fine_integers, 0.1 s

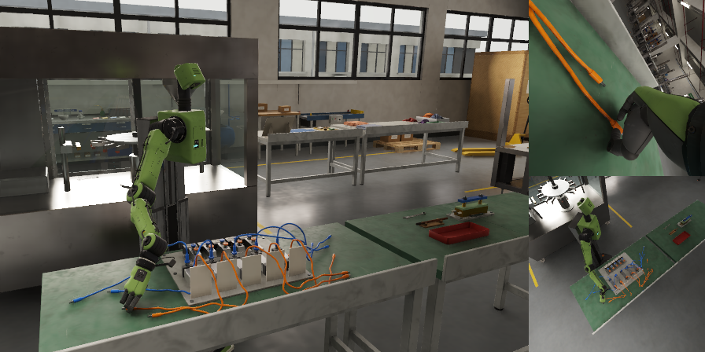R 381 -689 854, -33 -23 -91, 52 -85 2, 9, tips 18 30 106, 18 64 108, 6 43 74, -10 40 66. Base. Camera 1395 -1554 1629, -49 84 -24, 86 51 1
38111,-68872,85410,28419,7930,-5886,852,1775,3018,10617,1774,6406,10778,627,4334,7395,-1003,4036,6577,0,0,0

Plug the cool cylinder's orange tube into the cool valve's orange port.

38112,-68904,84828,28449,8007,-5820,850,1737,2972,10636,1718,6375,10787,642,4345,7330,-1027,4036,6499,15,0,4
